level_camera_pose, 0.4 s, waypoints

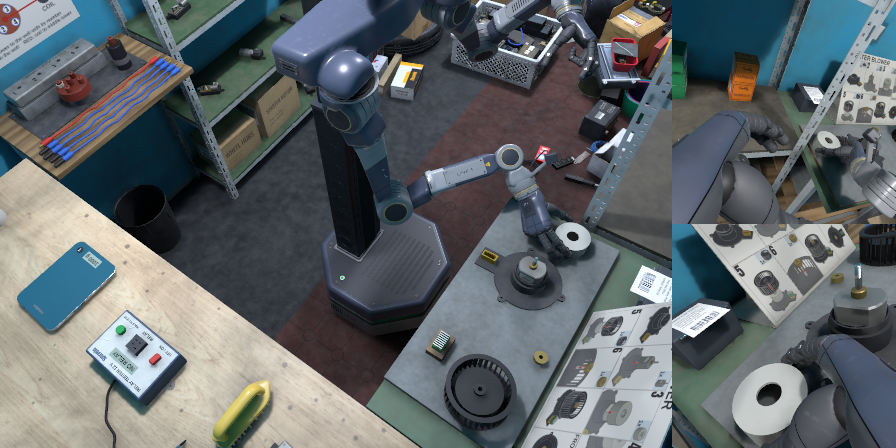R 451 1117 695, 75 61 -24, -31 0 -95, 91, tips 15 -6 125, 23 100 125, 7 100 125, -10 40 66, -22 39 60. L 479 903 1053, -50 57 -65, -79 -1 61, 80, tips 15 1 125, 24 -94 125, 6 -94 125, -10 -40 66, -21 -39 59. Base. Camera 2060, -8 82 57, 99 10 0
R613779424575561476469500405091t500500500i500500500m500500500r500500500l500500500 L620726513450557435421499561080t500500500i500500500m500500500r500500500l500500500 B500500500

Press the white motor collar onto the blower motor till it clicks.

R614779423575561476469500405069t500512500i500488500m500488500 Lt500500499
